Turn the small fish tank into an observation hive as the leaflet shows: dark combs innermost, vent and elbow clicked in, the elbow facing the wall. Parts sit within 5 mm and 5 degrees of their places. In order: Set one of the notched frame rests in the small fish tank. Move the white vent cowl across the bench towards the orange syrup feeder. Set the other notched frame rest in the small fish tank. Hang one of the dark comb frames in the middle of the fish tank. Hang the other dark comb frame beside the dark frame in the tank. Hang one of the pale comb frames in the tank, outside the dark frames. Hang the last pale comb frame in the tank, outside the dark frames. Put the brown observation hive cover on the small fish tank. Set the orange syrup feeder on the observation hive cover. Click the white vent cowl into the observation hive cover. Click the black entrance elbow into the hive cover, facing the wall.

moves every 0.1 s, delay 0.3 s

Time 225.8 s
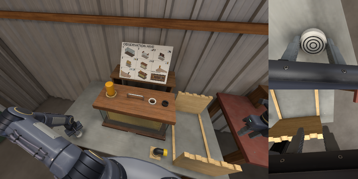C546 R631624297500600500597500476036e588538238 L384718336500600500431500427050e383591298

L500476499
L501469499
L504466499500499500500
L509460500500498500500
L514454500500497500500
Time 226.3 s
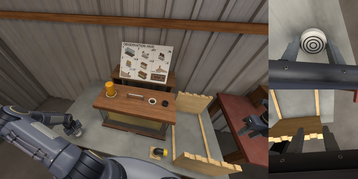C546 R631624297500600500597500476036e588538238 L384710336500600500431500428050e384584295

L520450502500497500500
L524451502499496500500
L527452502499495499500
L528454502500495499500e521470486
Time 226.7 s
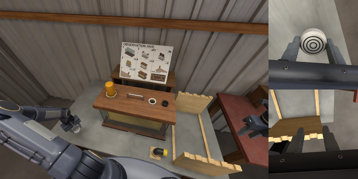C546 R631624297500600500597500476036e588538238 L389691337499600500434500425050e391569291

L530455502500495500500
L531456501500495500500
L533458502500496499500
L534459502500496499500
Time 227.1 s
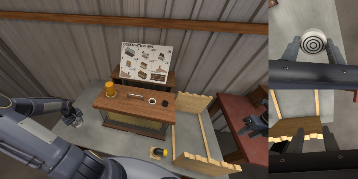C546 R631624297500600500597500476036e588538238 L401671338499600500440499420050e401555285

L537460501499495500500
L538461502499495500500
L540464503500495499500
L542466504500495499500
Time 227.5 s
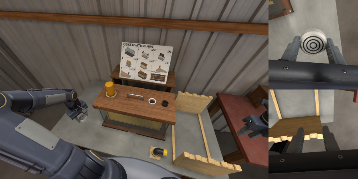C546 R631624297500600500597500476036e587538238 L416654339499600499445499416050e413544279

L543470506500495500500
L544474509500496500500
L547478511500496499500
L548481512500495499500
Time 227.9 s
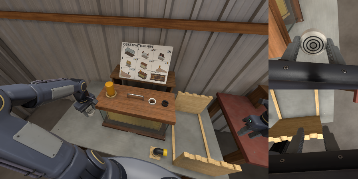C545 R631624297500600500597500476036e587538238 L434639341499600499452499412050e420540276

L549484513500495499500
L550486513501496500500e495513533
L551488513501496500500
L551488512500496499500
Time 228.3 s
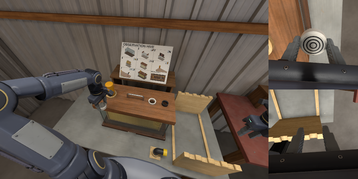C545 R631624297500600500597500476036e587538238 L455631346500600499458499409050e419542284

L551489511500496499500
L552490511501496500500
L552492510501496500500
L552492510500496499500
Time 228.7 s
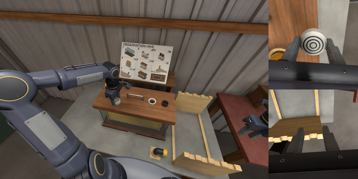C546 R631624296500600500597500476036e587538237 L477626352500600499463499407050e422548300

L552493510500496499500
L552494510501497500500
L553495510501497500500
L552497510500496499500e542517524
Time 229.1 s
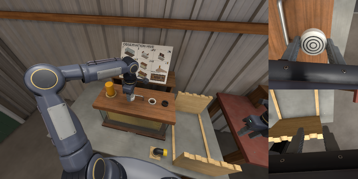C546 R631624296500600500597500476036e587538237 L499622356500600499469499405050e434553315

L550500509500496499500e543518521
R499499499 L548501509501497500500e544517516
L539501508501498500500
L529502506500498499500
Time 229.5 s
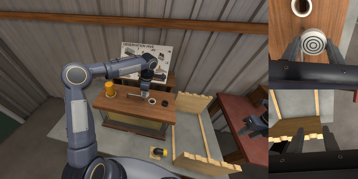C546 R631624296500600500597500476036e587538237 L522621361500600499474499403050e453560325

L514501503
L504500500
L499499499501500500500
hold
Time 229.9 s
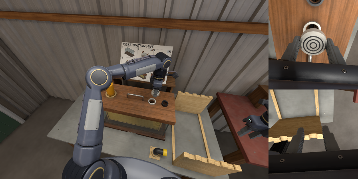C546 R631624296500600500597500476036e587538237 L535622364500600499477499403050e465564328

L498501499
L494510500
L490519501
L489524501500500499500
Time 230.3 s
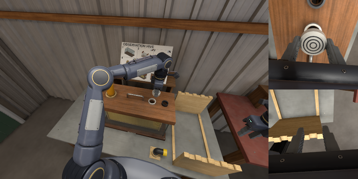C546 R631624296500600500597500476036e587538237 L535623364500600500476500403050e465564328

L490526501
L494523500
L497520499
L499515499
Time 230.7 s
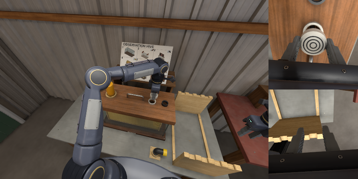C546 R631624296500600500597500476036e587538237 L532632364500600500476500403050e461566330

L499512499501501500500
L499511499
L499510499
hold
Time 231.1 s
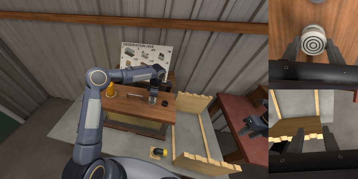C546 R631624296500600500597500476036e587538237 L531640364500600500476500403050e461568331

L499501499
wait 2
L498505499
L498507499
L498510499
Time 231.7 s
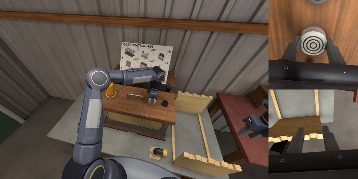C546 R631624296500600500597500476036e587538237 L531642365500600500476500403050e461568332

L498511499
L498511499
Le499507504
hold
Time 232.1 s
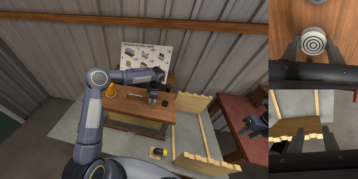C545 R631624296500600500597500476036e587538238 L532643365501600501476501403050e461569332

L498510499
L498506499
L498501499
L498498499
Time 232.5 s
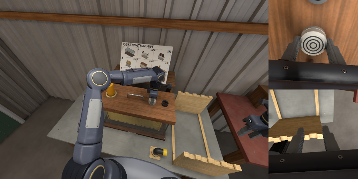C545 R631624297500600500597500476036e587538238 L532643365501600501476501403050e461569333

L498496499
hold
L498496499
hold
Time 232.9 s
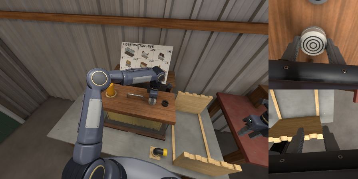C546 R631624296500600500597500476036e587538237 L531642364500600500476500403050e461569332

hold
L498496499500499500522
hold
hold
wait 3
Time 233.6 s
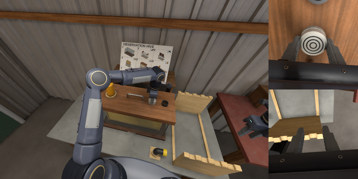C546 R631624296500600500597500476036e587538237 L531642364501600500476500403050e461569332

hold
hold
hold
hold
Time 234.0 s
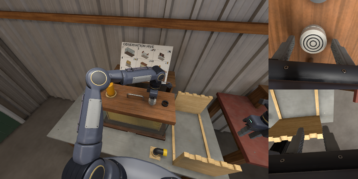C546 R631624296500600500597500476036e587538237 L531641364501600500476500403072e461569332

hold
hold
L498500499
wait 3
L499487499
L499475498
L499468492
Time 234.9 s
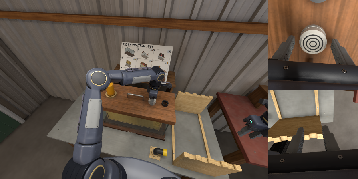C546 R631624296500600500597500476036e587538237 L531642364500600500476500403072e461569332

L499468484
L500476470
L501488457501500500500
L502499450e492486488
